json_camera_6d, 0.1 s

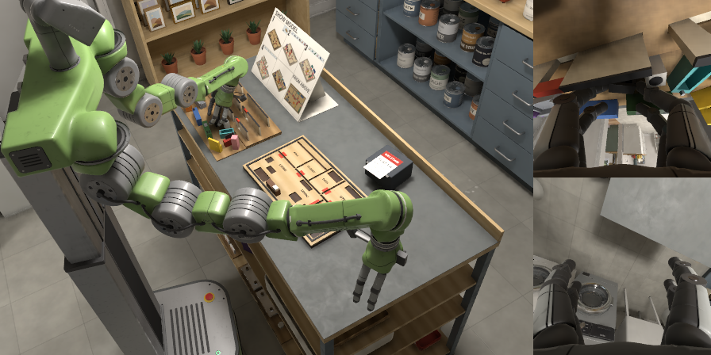R 264 235 1193, 10 68 73, 60 -62 50, 126, tips 18 -74 147, 18 74 147, -18 74 147, -18 -74 147. L -208 -238 2052, -37 69 62, 17 71 -68, 36, tips 18 26 147, 18 -26 147, -18 -30 146, -18 30 146. Base. Camera 1353, -10 -68 -73
{"right": {"position": [0.264, 0.235, 1.193], "rotation": [-0.790, -0.394, 0.469, 0.605, -0.623, 0.496], "gripper": 0.126, "thumb": [0.018, -0.074, 0.147], "index": [0.018, 0.074, 0.147], "middle": [-0.018, 0.074, 0.147], "ring": [-0.018, -0.074, 0.147]}, "left": {"position": [-0.208, -0.238, 2.052], "rotation": [0.913, 0.153, 0.379, 0.165, 0.711, -0.684], "gripper": 0.036, "thumb": [0.018, 0.026, 0.147], "index": [0.018, -0.026, 0.147], "middle": [-0.018, -0.030, 0.146], "ring": [-0.018, 0.030, 0.146]}, "base": [0.000, 0.000, 0.000]}

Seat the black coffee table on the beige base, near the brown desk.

{"right": {"position": [0.264, 0.235, 1.192], "rotation": [-0.790, -0.394, 0.469, 0.605, -0.623, 0.495], "gripper": 0.126, "thumb": [0.018, -0.074, 0.147], "index": [0.018, 0.074, 0.147], "middle": [-0.018, 0.074, 0.147], "ring": [-0.018, -0.074, 0.147]}, "left": {"position": [-0.208, -0.238, 2.052], "rotation": [0.913, 0.153, 0.379, 0.165, 0.710, -0.684], "gripper": 0.021, "thumb": [0.018, 0.022, 0.147], "index": [0.018, -0.021, 0.146], "middle": [-0.018, -0.029, 0.146], "ring": [-0.018, 0.029, 0.146]}, "base": [0.000, 0.000, 0.000]}
